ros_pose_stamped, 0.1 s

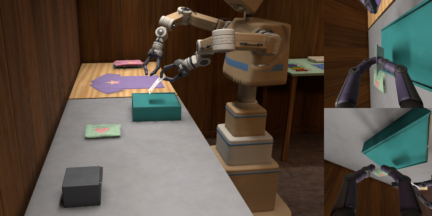R 536 -95 186, 34 42 -84, -77 64 0, 13, tips 0 -15 146, 0 14 146. L 484 82 202, 75 -43 -50, -56 0 -83, 0, tips 0 4 145, 0 -7 146. Base. Camera 730 1834 628, -13 -94 -32, -99 13 0
right_pose: {position: {x: 0.5364, y: -0.0954, z: 0.1859}, orientation: {x: -0.407, y: 0.868, z: 0.122, w: 0.256}}
right_gripper: {position: 0.0127}
right_thumb: {thumb_x: 0.0000, thumb_y: -0.0150, thumb_z: 0.1459}
right_index: {index_x: 0.0000, index_y: 0.0144, index_z: 0.1461}
left_pose: {position: {x: 0.4840, y: 0.0816, z: 0.2024}, orientation: {x: -0.534, y: 0.683, z: -0.462, w: 0.187}}
left_gripper: {position: 0.0000}
left_thumb: {thumb_x: 0.0000, thumb_y: 0.0035, thumb_z: 0.1451}
left_index: {index_x: 0.0000, index_y: -0.0071, index_z: 0.1458}
base: {forward: 0.0000, left: 0.0000, turn_left: 0.000}

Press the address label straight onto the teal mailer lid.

right_pose: {position: {x: 0.5410, y: -0.0867, z: 0.1794}, orientation: {x: -0.407, y: 0.868, z: 0.123, w: 0.257}}
right_gripper: {position: 0.0134}
right_thumb: {thumb_x: 0.0000, thumb_y: -0.0151, thumb_z: 0.1459}
right_index: {index_x: 0.0000, index_y: 0.0147, index_z: 0.1462}
left_pose: {position: {x: 0.4872, y: 0.0733, z: 0.1958}, orientation: {x: -0.532, y: 0.685, z: -0.463, w: 0.185}}
left_gripper: {position: 0.0001}
left_thumb: {thumb_x: 0.0000, thumb_y: -0.0156, thumb_z: 0.1337}
left_index: {index_x: 0.0000, index_y: 0.0221, index_z: 0.1282}
base: {forward: 0.0000, left: -0.0002, turn_left: 0.000}
